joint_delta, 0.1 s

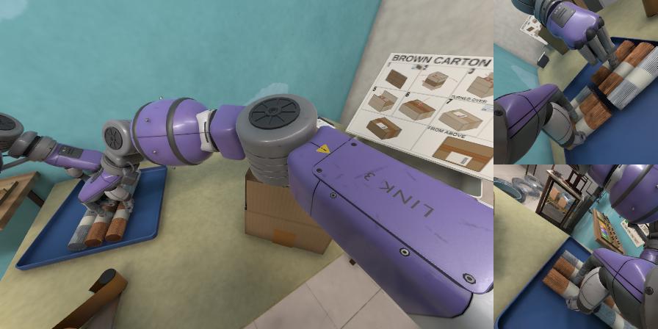R joints 128 -14 -107 53 127 -47 -44, 509 257 44, 7 1 -100, -12 99 0, 15, tips 15 26 124, 15 68 126, 6 44 74, -10 40 66. L joints 111 47 -70 46 113 -80 -96, 638 345 47, 25 3 -97, -7 100 1, 15, tips 15 -26 125, 15 -68 125, 7 -43 74, -10 -40 66. Torso joints 359. Base. Camera 192 -16 392, 78 -15 -60, -19 -98 0

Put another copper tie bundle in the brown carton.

R494503499502496503498508t500494500i500507500m500500500r500500500 L495499501494500501492511t500507500i500490500m500500500r500500500 B500500500
